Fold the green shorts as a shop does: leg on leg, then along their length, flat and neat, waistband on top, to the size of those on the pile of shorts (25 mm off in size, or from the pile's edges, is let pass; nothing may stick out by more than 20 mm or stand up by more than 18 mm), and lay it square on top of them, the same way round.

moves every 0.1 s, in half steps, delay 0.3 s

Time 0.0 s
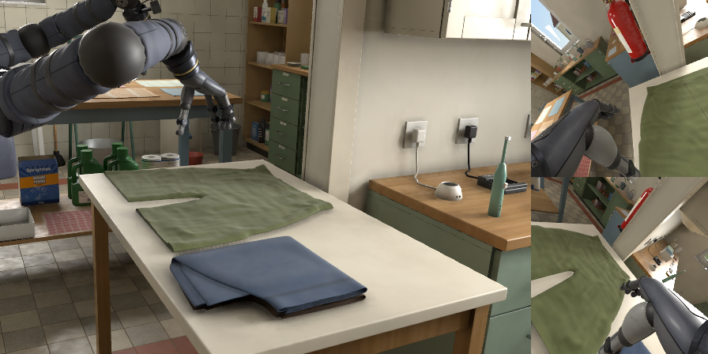C516 R468566566500600500565500576096t515488623i521606624m504606625r487607622l472604602e446521467 L430546661500600500435500424096t515512623i521394624m504394625r487393622l472396602e342531662

hold
B500500496
B500500486
B500500471
R501500496 B500500457
L503498495 B500500446
L503498495 B500500437
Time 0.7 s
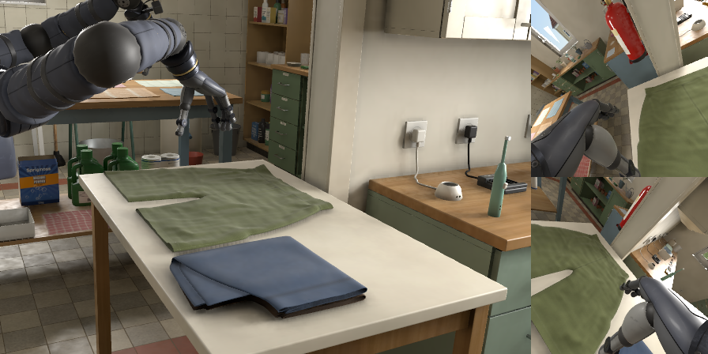C516 R468566563500600500567500574096t515488623i521606624m504606625r487607622l472604602e445521465 L433547658500600500433500426096t515512623i521394624m504394625r487393622l472396602e344531662

R499500498 B500500430
L499500498 B500500427
B500500426
B500500428
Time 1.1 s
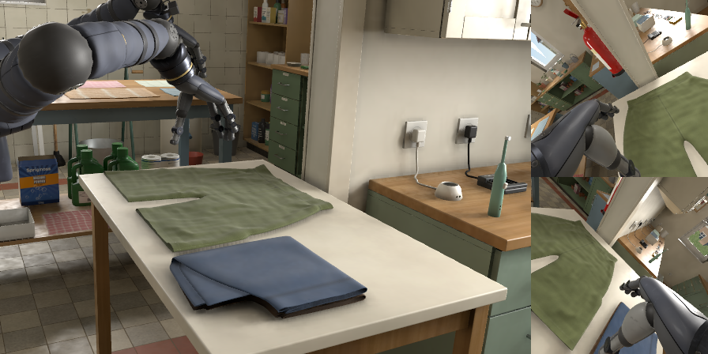C516 R470566539500600500579500561096t515488623i521606624m504606625r487607622l472604602e432521449 L452546639500600500421500439096t515512623i521394624m504394625r487393622l472396602e363531659

B500500433
B500500441
B500500451
L499500504 B500500464
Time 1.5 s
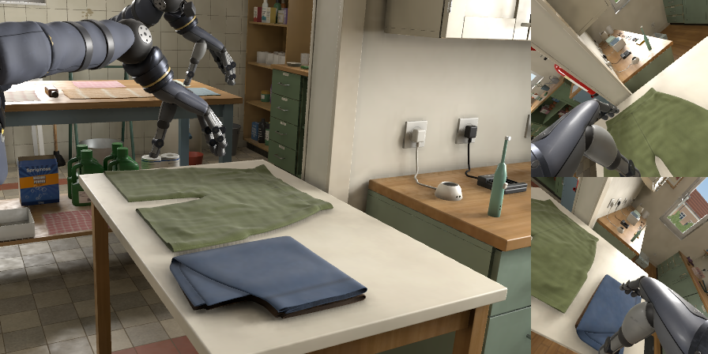C516 R466566509500600500590500543096t515488623i521606624m504606625r487607622l472604602e408522429 L470546611500600500410500457096t515512623i521394624m504394625r487393622l472396602e388531649

B500500477
R501498504 L499500504 B501500491
R502498506 L499500504 B508500505
B521500519
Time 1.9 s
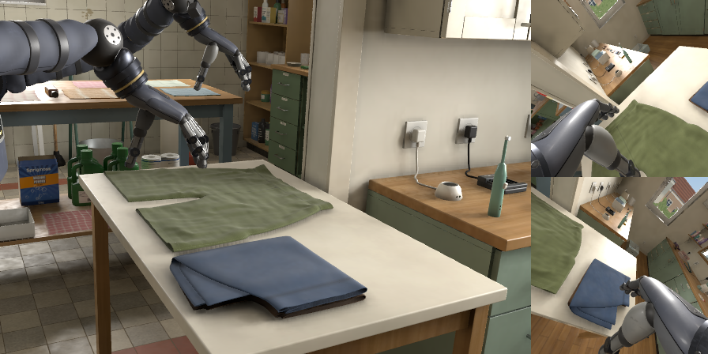C516 R461566491500600500595500530096t515488623i521606624m504606625r487607622l472604602e390522419 L478546592500600500405500470096t515512623i521394624m504394625r487393622l472396602e404531640

B535501531
R510506506 L510508508 B547502541
B555502547
R503500505 L502502506 B559503548
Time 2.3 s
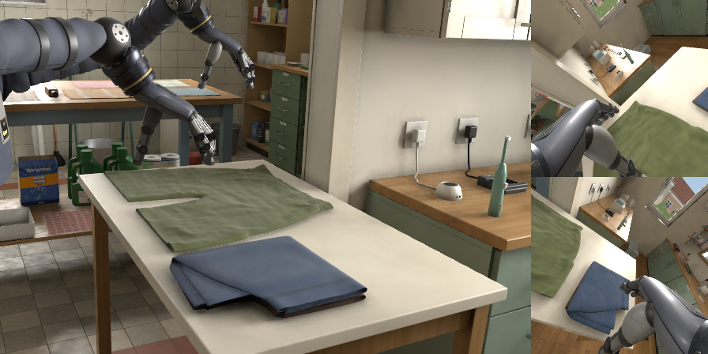C516 R464565494501600500595499531096t515488623i521606624m504606625r487607622l472604602e395521421 L480546595501600501405501469096t515512623i521394624m504394625r487393622l472396602e407531642

R499498502 B557503547
B550502542
B540501532
B528501523
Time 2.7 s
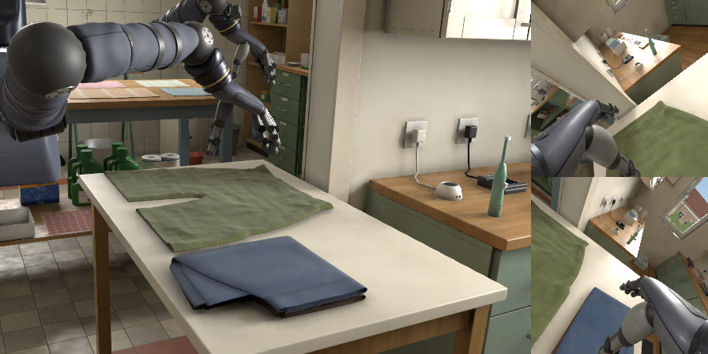C516 R495566525500600500589500546096t515488623i521606624m504606625r487607622l472604602e432521438 L495547627500600500411500454096t515512623i521394624m504394625r487393622l472396602e414531659

B514500512
R494496493 L494496493
hold
L497496495
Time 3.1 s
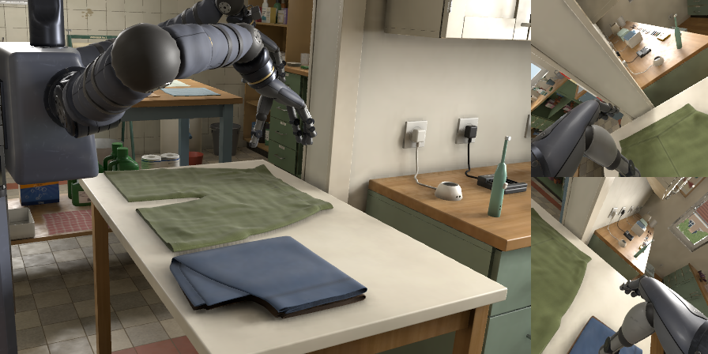C516 R511567545500600500585501553096t515488623i521606624m504606625r487607622l472604602e459520456 L502547646500600500415500447096t515512623i521394624m504394625r487393622l472396602e418531673

hold
hold
hold
hold
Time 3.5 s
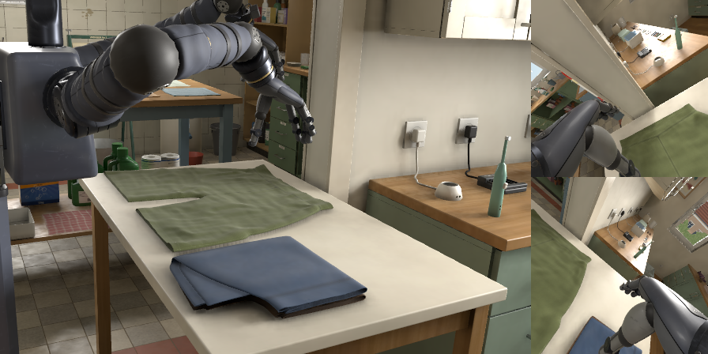C516 R510566544500600500585500553096t515488623i521606624m504606625r487607622l472604602e460521456 L501546646500600500415500447096t515512623i521394624m504394625r487393622l472396602e418531673

hold
hold
R503506505502500493500r500499500 L488506509500504500500r500501500
R504512509505498488500r500498500l500499501 L474510517500508500500t500499500l500501501
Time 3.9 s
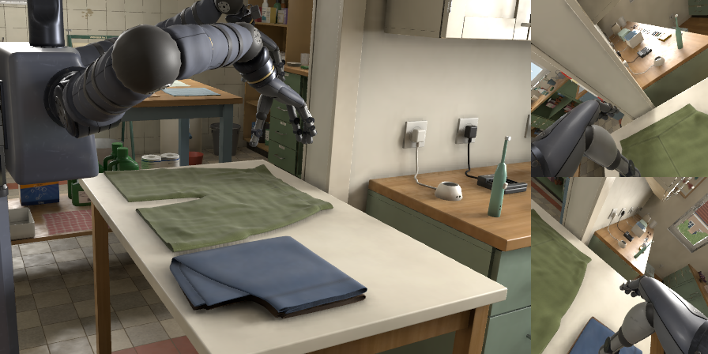C516 R511566545500600500585500553096t515488623i521606624m504606625r487607622l472604602e461521456 L501546646500600500415500447096t515512623i521394624m504394625r487393622l472396602e418531673

R503514512507498486500t500507502i500497501m500498500 L464510522500510500500t500494502i500503501m500502500r500501500
R506514513506498484500t500503501m500497500r500498500l500498501 L462510522500510500500t500498501i500502501r500502500
R506516513508496483500t500513503i500492502m500495500 L462512522500510500500m500502500
R506516515508496481500t500501500i500498500m500497500r500498500 L462514522500512500500i500501500m500502500r500502500l500501501
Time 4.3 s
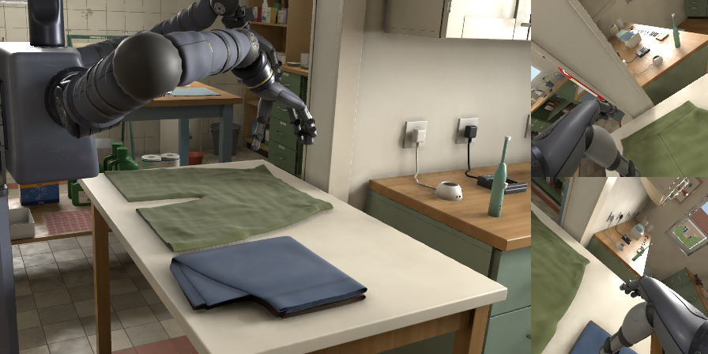C516 R511568546504600502584496554096t515488623i521606624m504606625r487605622l472604602e461523455 L499548648500600500414500449096t515512623i521394624m504394625r488394622l472396602e416533676

R505516517508496481500t500498500l500499501 L461516523498514501500
R503518520508496481500t500496499i500502500r500497500 L457516524500514500500t500499500m500501500r500501500
R505518519508496481500t500503501i500498501m500498500r500498500l500498501 L455516526500512500500t500494501i500499499m500501500r500501500
R506518521508496481500t500502500i500497500m500497500r500497500l500499500 L455516526500514500500t500498500m500502500r500502500l500501500
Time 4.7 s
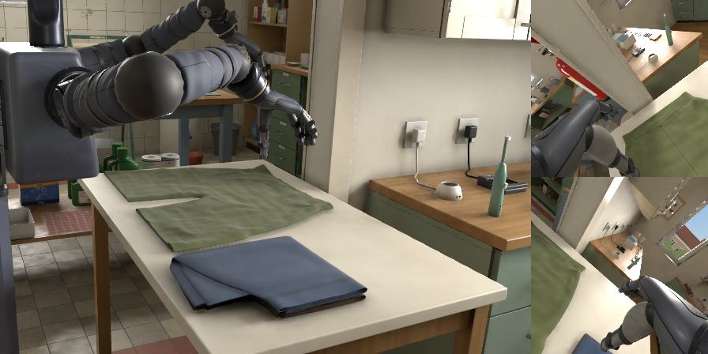C516 R513571549518598508581480555090t515496625i521600626m504602625r488603622l472602603e462530454 L490551653501600500409501458096t515509624i521399626m504397625r488397622l472397603e408537684

R504520524508494481500t500506501i500496501l500498501 L455518524501514502500t500495501
R505522526508494481500t500519502i500490501m500494500r500497500l500498501 L455518524499514502500t500489502i501500500m500504500r500502500
R503520528508494481500t500499500i500501500m500499500l500499501 L453518525498516501500t500499500i500496499m500501500l499498499e441518526
R504520530505494480500t500508500i500496500m500496500r500497500l500497501 L451518525500518500500t500493500i500497499m500502500r500503500l499499499e434516526
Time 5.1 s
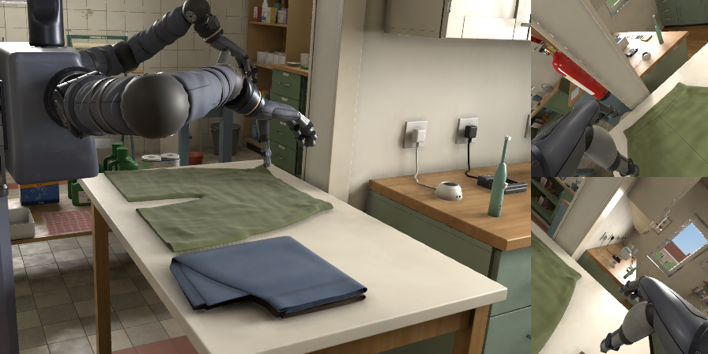C516 R515575554531594515575466556088t515496625i521598626m504600625r488600622l472600604e464536454 L480554659501600501406501467090t515506624i521403627m504398625r488398622l473401605e398542691

R502520532506492482500t500491497i500503498m500499500l500501500 L450520523500518500500t500505498i500495498r500502500
R503520534506492482500t500495498i500500499m500497500r500497500l500499501 L450522523500518500500t500503499i500498499m500503500r500503500l500499500
R505520536504492484500t500496498i500500499l500497501 L450522523501518502500
R506520538502492485500t500508501i500496501m500496500r500496500l501494502 L450520521500518500500t499500500m500503500r500503500l500499500
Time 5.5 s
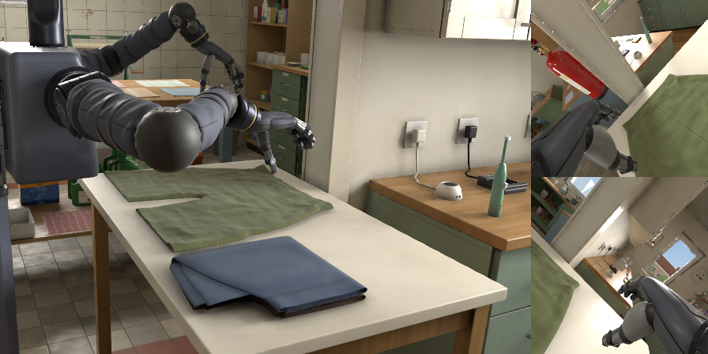C516 R516579561543588521567453558074t515505626i521593627m504595625r488597622l472597606e468549455 L470558664500600500402501479081t515498625i521403627m504401625r488401622l473404606e385546696

R504518538501492487500t500503500i500498500l500498501 L449522520498518501500t500499500i500496498
R502518541499490490500t500508500i500497500r500496500l500499500 L447524520498518501500t500498500i500500498m500503500r500502500l500502501
R503516543498490492500t501519499i500490500m500495500 L449524518500520500500t500492501i500495499
R503516545496490493500t500500499i500497500m500497500r500498500 L450524515500520500500t501480501i500503501m500506500r500502500
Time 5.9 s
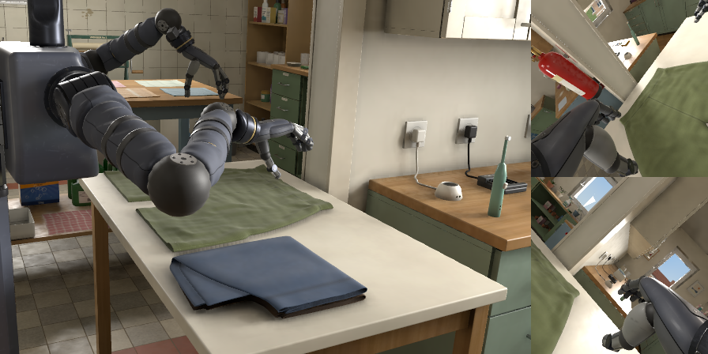C516 R518583569552581526557444561073t515504625i521592626m504592625r488593622l473591609e472567460 L459563669501600500400501493083t515502624i521405627m504404625r488404622l473403606e371550699

R503516551495490495500t500503500i500497500m500496500 L452526513501520502500t500499500i500501499m500502500r500502500l500501500
R500514556493488496500t499491500i500502499m500499500r500498500l500499501 L451526511501522502500t500504499i500505499m500502500r500503500l500503501
R498512563493486496500t500495500 L453526508500522500500t500502499i500496499m500502500l500502501
R496510569491486496500t500496500i500500499r500498500l500498501 L454526506498522501500t500486499i500500501m500505500r500502500
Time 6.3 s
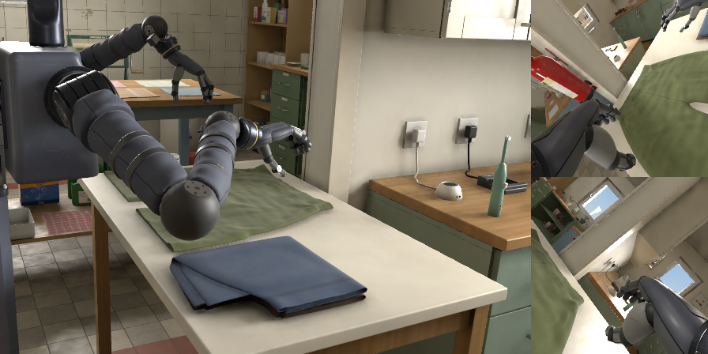C516 R518587579554579528549443566060t515512624i521586626m504588625r488590622l473591608e475580469 L448569673500600500400500507068t516489626i521404627m504409625r488406621l473405607e357553700

R491510577489484499500i500499500m500499500 L455526503498522501500t500501500i500502499m500501500r500502500l500502501
R491510583487482499500m500499500r500498500l500498500 L457528501500522500500t500504500i500508499m500501500r500503500l500503501
R490510587487480497500t500505500i500497501m500498500 L456528497500522500500i500506499
R487508590487480497500t500502500i500498500m500498500r500498500l500499500 L453528496500524500500t500494500i500495501m500502500
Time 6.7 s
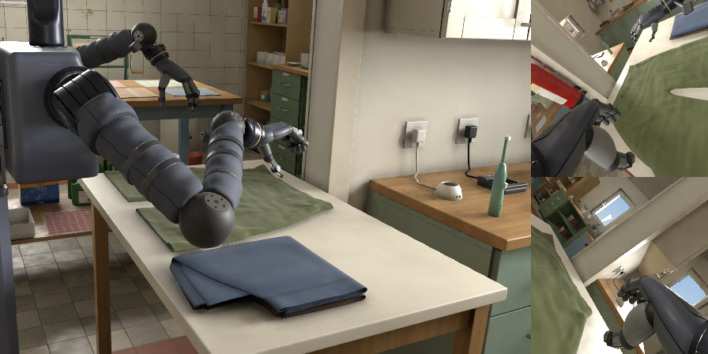C516 R518590593553580528540446574064t515507625i521586625m504587625r488588622l473590609e480589482 L437574674500600500403500524064t515487625i521405627m504412625r488409621l473407608e343554698

R485508593487480497500t500507500i500495500m500498500e529498587 L451530494500528500500t500499500i500501500r500502500l500501500
R484508595487478497500t500499500i500501500m499500500r500498500l500498500 L452532492500530500500t500494500i500506499m500502500r500503500l500502500
R484508597485478498500t500506500i500497500m500498500 L452530492498530501500t501482498i500515499m500505500
R484508595485478498500t500499500i500499500m500499500r500498500l500498500 L452530492499528502500t500501500i500498500m500503500r500503500l500502500
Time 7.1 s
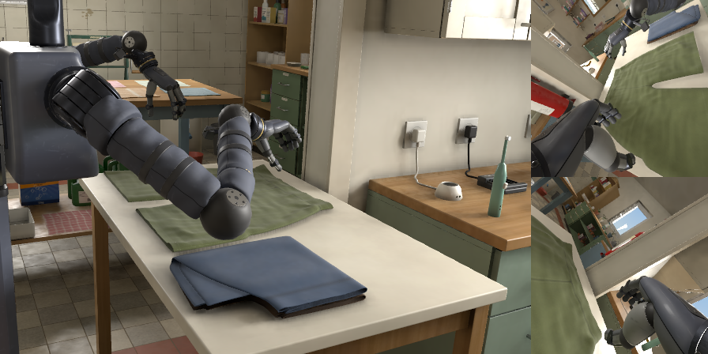C516 R515592612550582528528454584059t515510625i521584625m504585625r488586622l473588609e487593501 L428580674501600500409500541066t515490625i521407627m504413625r488411621l473410609e332553695

R483508593485478498500t500504500i500497500m500499500 L452530492501528502500t500503500i500501500
R483508593487480499500t500499500i500499500r500498500l500499500 L452530490500530500500t499509500m500501500r500503500l500502500
R482506589487480499500i500501500m500498500 L456530489500530500500
R483508585487480499500t500499500i500500499m500497500r500498500l500498500 L458532490500528500500t499500500i500502500m500502500r500502500l500502500
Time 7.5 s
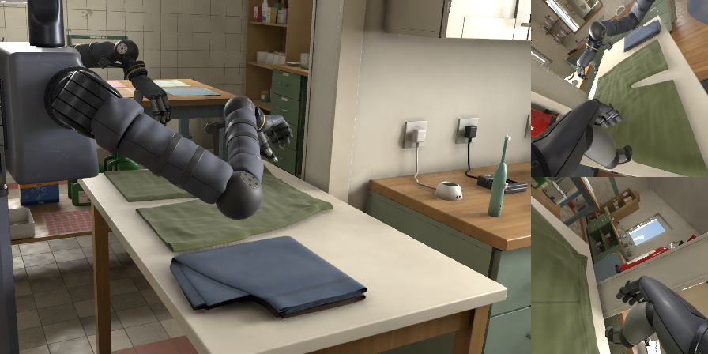C516 R512594633548584526512464593054t515513625i521581625m504583625r488584622l473585609e492590521 L417587672500600500420500560053t516484624i521415626m504417625r488415621l473413609e322550691

R486508580489480499500i500499500l500499500 L461530492500524500500t500496500i500501500m500501500
R487510576489482499500i500499500m500499500r500498500l500498500 L464528491500522500500t501489500i500504500m500502500r500502500l500502500
R487508570489484499500t500505499i500497500m500499499l500499500 L468528490500520500500t500497500i500502500
R488510563490484501500t500502500i500499500m500498500l500499500 L473528491500518500500t500490498i500506499m500505499r499502500l500502500
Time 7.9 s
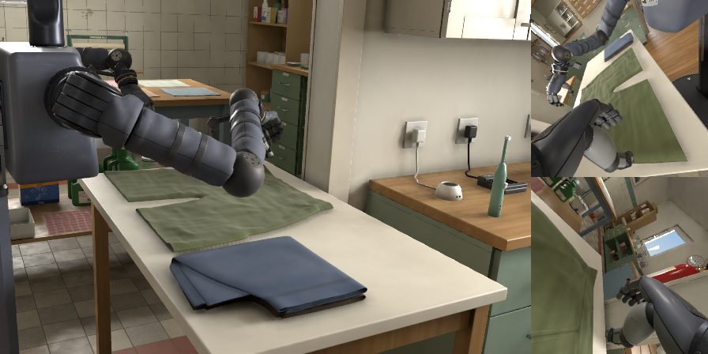C516 R508596653544586524498474597053t515513625i521581625m504581625r488582622l473583609e493585540 L407594670500600500435500576055t515488624i521418626m504418625r488417621l473416609e316546688

R490510554492486500500t500507499i500496500m500497500 L478526493500514500500t500504500i501501500m500502500
R492512548494488500500t500499500i500499500m500499500r500499500l500499500 L482524494501510502500t500504500i501501500r500502500l500502500
R494512541494490502500 L484522494501508502500l500501500
R495514535494492502500i500501500 L488522495500506500500
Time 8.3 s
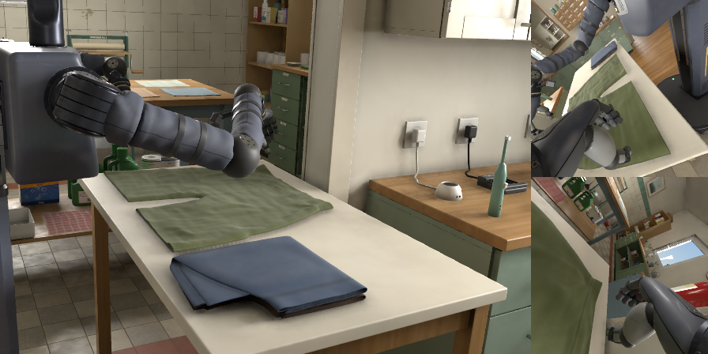C516 R505598668542588522486483597048t515516624i521579625m504579625r488580622l473582609e490579555 L401600668501600500446500584042t515479624i521422625m504422625r487419621l473418609e313544685

R495514528496492501500t500499500 L493520496
R496514526496492501500 L493520496500502500500
R498516525496494501500 L493520496500502500500
R498518523496494501500e488482526 L495518497500502500500
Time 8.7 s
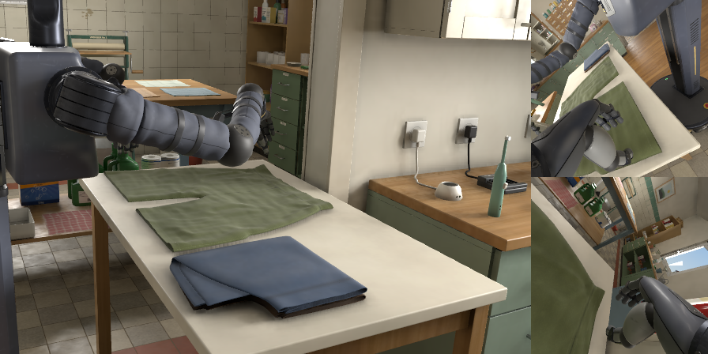C516 R504601676539590520479487597048t515515624i521578625m504579625r488579622l473581609e486576565 L398605667500600500451500587048t515485624i521422625m504421625r488421622l473419609e312543684

R497518521497494503500e491478521 L495516497500502500500
R497516519497494503500e488482524 L495516497500502500500
R498518515e489488521 L497516497
R498518515498496501500e488488518 L497516497
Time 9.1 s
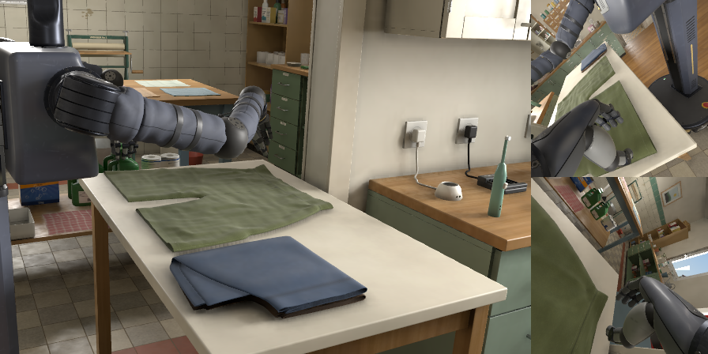C516 R503605682538591520474490596048t515515624i521578625m504579625r488579622l473581609e483573571 L397609666500600500452500588048t515485624i521422625m504421625r488421622l473419609e312543684

R499518513498496501500e488490518 L497514497500502500500
R497516511497496503500e484492519 L498512499
R499516511e486492518 L498512501
R498516509499498502500e488494516 L498512501
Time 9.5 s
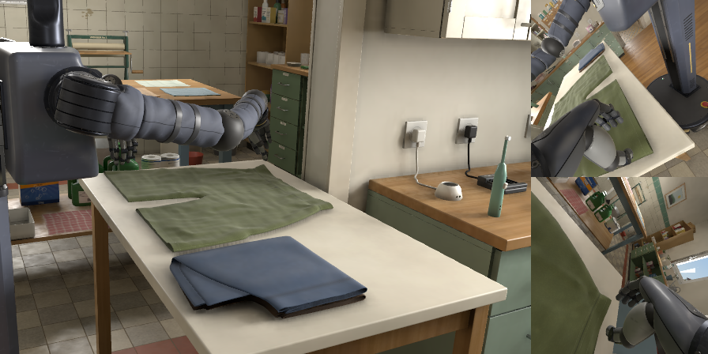C516 R503609685536592519471492595048t515515624i521578625m504579625r488579622l473581609e480569576 L396613665500600500453500588048t515485624i521422625m504421625r488421622l473419609e312543685

R500514506499498502500e489494513 L499510498
R499512504499498502500e490494509 L499508498
R501508502 L499506498
L500502500
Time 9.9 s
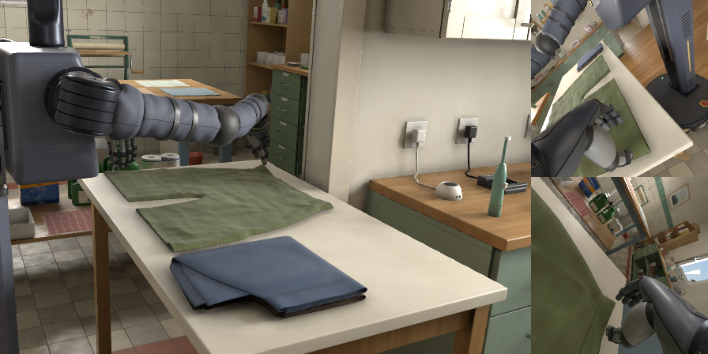C516 R502613687533593518469493595048t515515624i521578625m504579625r488579622l473581609e477568579 L395616665500600500453500588048t515485624i521422625m504421625r488421622l473419609e312544685

hold
hold
R497500505500500492500 L500502500
R495502512500502485500 L500504500
R492502517501502481500e494488510 L498506499
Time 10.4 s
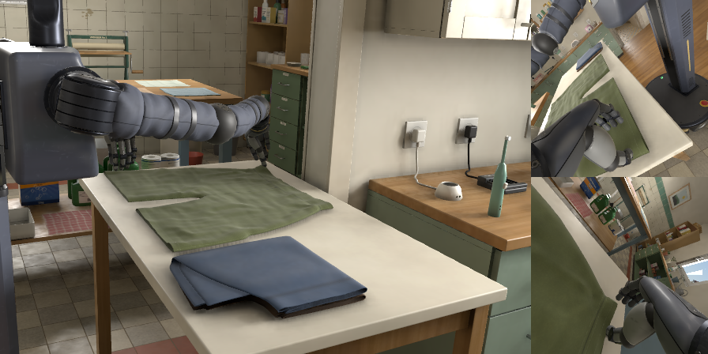C516 R502614688533593518469493595048t515515624i521578625m504579625r488579622l473581609e476567581 L395617665500600500453500588048t515485624i521422625m504421625r488421622l473419609e313544685

R492504517501502479500e493488512 L498506499
R494506516501502479500e489492511 L498506499
R493510514501502481500 L498508499
R495510512500502485500 L500510500
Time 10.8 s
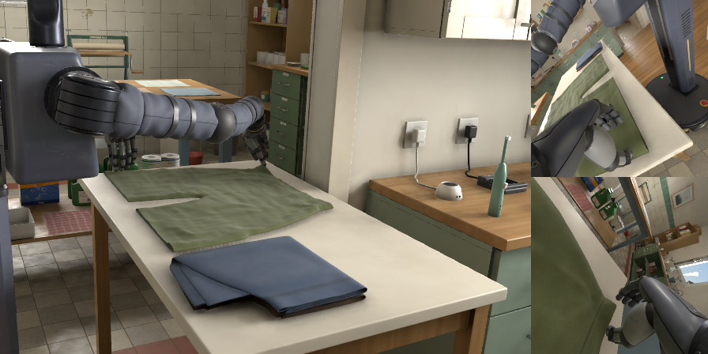C516 R501614690541589517469496595048t515515624i521578625m504579625r488579622l473581609e475566582 L395617665500600500453500588048t515485624i521422625m504421625r488421622l473419609e313544685

R496510509500502492500 L500510500
R499512504501502496500 L500510500
R499514502 L500510500
R500516500 L499508498
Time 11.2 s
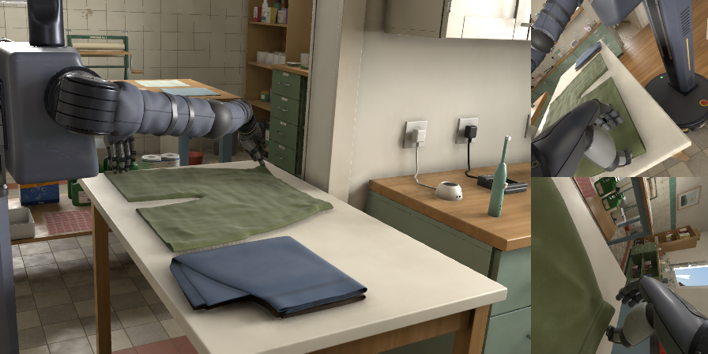C516 R501616693552583517470499595048t515515624i521578625m504579625r488579622l473581609e472565585 L395619665500600500453500588048t515485624i521422625m504421625r488421622l473419609e313544685

R498516501 L499508498
R498516501 L500508500
R500514500 L500506500
R500514500 L500506500
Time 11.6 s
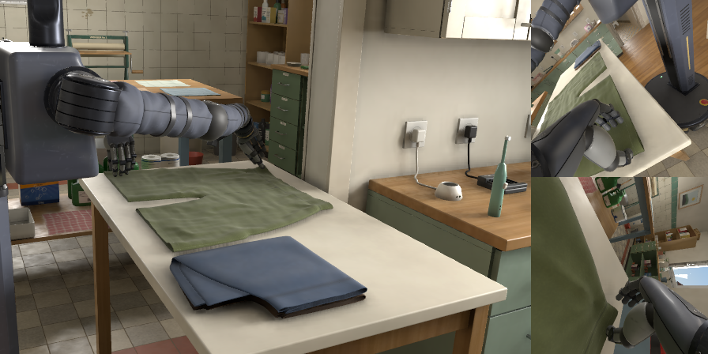C516 R500619694555582517471500596048t515515624i521578625m504579625r488579622l473581609e470567586 L395621665500600500453500588048t515485624i521422625m504421625r488421622l473419609e313545686

R500512500 L500506500
R500508500
L500502500
Li499500500
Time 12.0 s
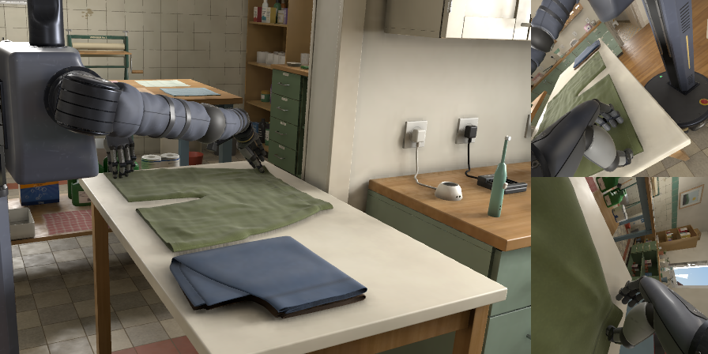C516 R500622694555582517471500596048t515515624i521578625m504579625r488579622l473581609e469568587 L395623665500600500453500588048t515485624i521422625m504421625r488421622l473419609e314545686

Ri501501500
Li499499500m499500500
L500502500498500501500
Rt500502500i501499500m500498500r499497500l500498500 Lr500503500l500503500
R501502498t500507499i500497500m500499500r499494500l500494500 L502504499t500490499i500505500m500502500r500506500l500506500
R501502496t501517498i500492500m500496500 L501502498500500500500t501478496i500511498m501505499
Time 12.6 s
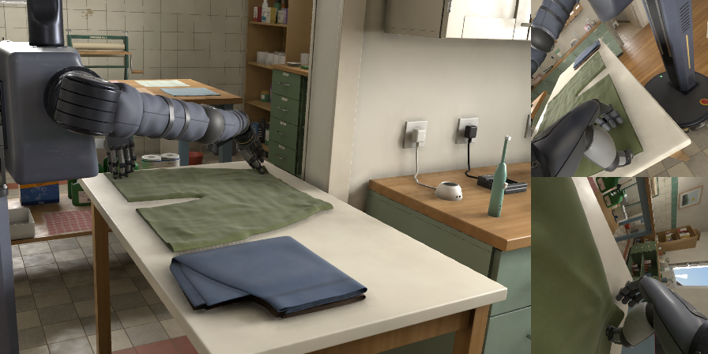C516 R500623694555582517471500596048t515515624i521577625m504579625r488579622l473581609e468569587 L395623665500600500453500588048t515485624i521422625m504422625r488421622l473419609e314545686

R503502495t502528493i500485498m500493499r500496500l500496500 L503502497t503466490i500518496m501509498r500504500l500504500
R503502495t503529491i500482496m500490498r500496500l500496500 L503502497t504465486i500522494m501512497r500504500l500504500
R503502495t502518494i500487497m500491498r500494500l500494500 L503500495t502480492i500514497m500511498r500506500l500506500
R503500495t498481506i500507502m500500501r500499500l500499500 L501500496t500495499i500506499r500506500l500506500
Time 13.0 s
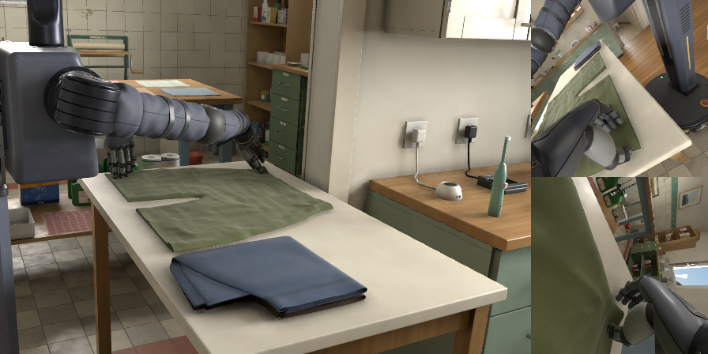C516 R500623694555582517471500596038t515523623i521575625m504577625r487574622l473576609e469569586 L395623665501600499453502589035t515475623i520426625m504424625r488426622l473424609e314545686

R500500494t498473507i500511503 L501500496t500503503i500503500m500501501r500503500l500503500
R502500493t498478506i501510503m500501502r500499500l500500499 L503500495t498514506i500497501m500497502r499500500l500499500
Rt500494501i501506502r500498500l500499500 L503500495t498522508i500493502m500495503r500498500
R501502498t500504500i501500501m500497500r500497500l500497500 L503500495i500495502m500498502r500501500l500500501
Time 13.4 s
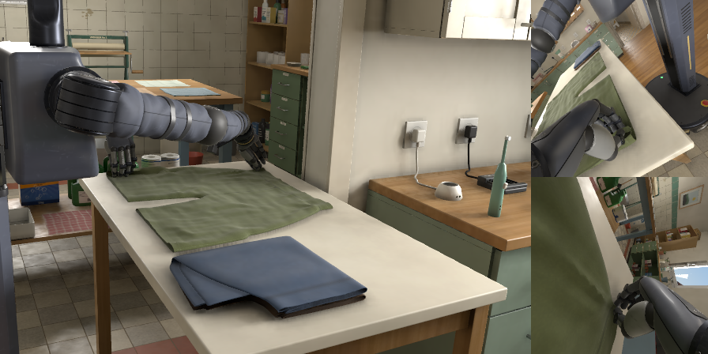C516 R501623693555582517471500596007t517542619i521562623m504567623r487569622l472571609e470569585 L395623664500600499453501588000t517451616i521439623m504437622r488432622l472430609e314546686

R501504496t501508499i500499500m500499500r500495500l500495500 Lt499513504i500497502r500501500l500501500
R503504495t502519496i500491498m500497499l500495500 L501502498t500504502i500501501m500502501r500503500l500503500
R503504495t503532488i499482494m500492497r500496500l500496500 L501502498t501493499i500502500m500501500r500505500l500506500
R503504495t504537481i499477492m500489496l500497500 L503504497t502481495i500507498m500504499r500505500l500506500
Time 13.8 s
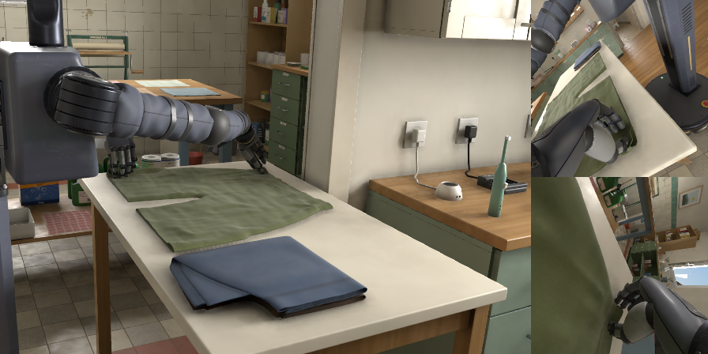C516 R501623692555582517471500596030t515523624i521569626m504568625r487568622l472571609e472569584 L396623663500600499453501588020t515468624i521434625m504434625r487432622l472430609e315546687

R501502496t503523488i500485495m500491497r500497500l500497500 L503504495t503472490i500512496m500507498r500504500
R500500494t502512495i500489497m500496499r500497500l500497500 L503502495t503476490i500513496m500507498r500503500l500502500
R502500493t501505499i500492498m501498500r500496500l500497500 L501500496t503480490i499513496m500507498r500503500l500502500
R503502495t501509497i499489497m501497500r500496500l500497500 L501500496t503478487i499515494m500506497l500503500
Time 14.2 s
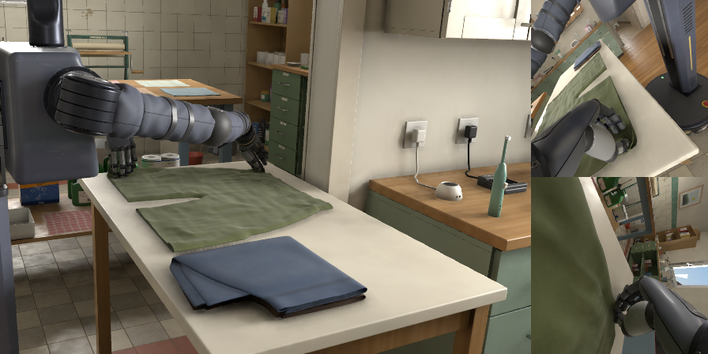C516 R501623691555582517471500596000t517546619i520560623m504563623r487564622l472566609e473569583 L396623662500600499453501588017t515467624i521436625m504436625r487437622l472435610e315546687

R505502495t501513494i499486495m500495499l500497500 L503500495t504474484i499518492m500507497r500503500
R504502493t502517491i499483494m500493498r500498500 L505500495t504473484i500519492m500507497l500502500
R502502493t503521488i500481492m500492497r500498500l500498500 L503500495m500507497l500502500
R501502496t504525485i500478491m501492497 L503502495t504473483i498520491m501508497r500502500
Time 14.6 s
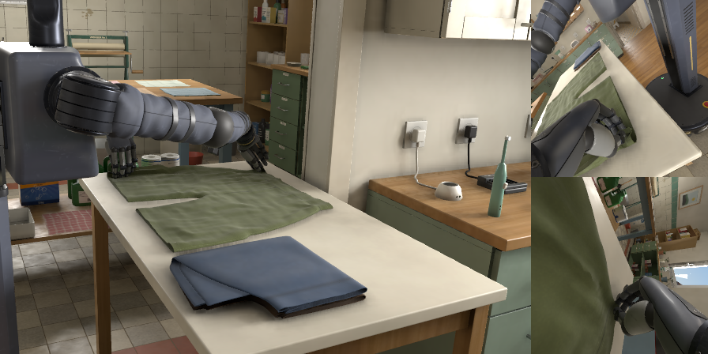C516 R501623690555582517471500596000t517548619i521561624m504560623r487559622l472561609e474569582 L397623661500600499453501588000t516452620i520441624m504442623r487441622l472439609e315547687

Rm501492497l500498500 Li496521491l500502500
R501504498498500501500t503525485r500498500
Rt502526484i496477490m500495498l501498500
Ri496476490m500496498r500498500l501498500
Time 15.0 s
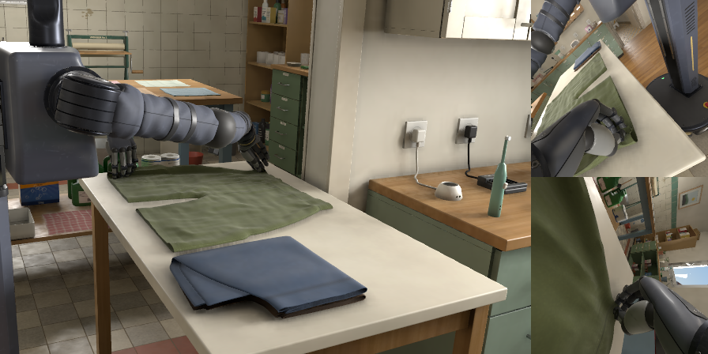C516 R502623689555582517471500596000t518548619i522561625m504555623r487556622l472559609e475569580 L397623660500600499453501588000t516450620i521440624m504444623r487444622l472442609e316547687

hold
Rm500497499r500499500l500499500
Rt504523487i501475491m500498500
Rt503516492i503479493m500500501
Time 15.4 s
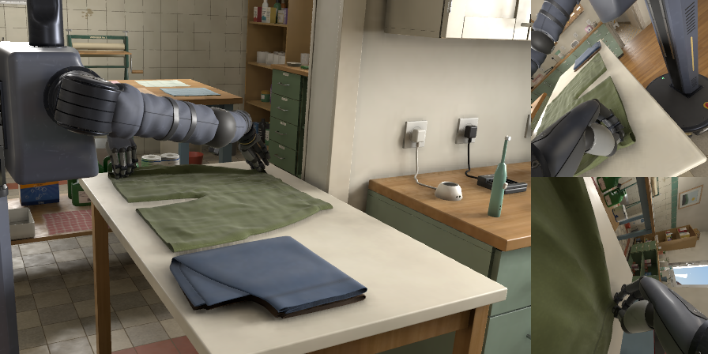C516 R502622689555582517471500596000t520549620i526561625m504551621r487555622l472557609e475569580 L397623660500600499453501589000t515450620i517440624m504444623r487445622l472443609e316547687

Rt501510496i502483495m500502502r500499500l500499500
Rt500513494i499480493m500501501r500498500l500498500
Rt501517491i499478492m500499500
Rt501521489i499477491m500497499
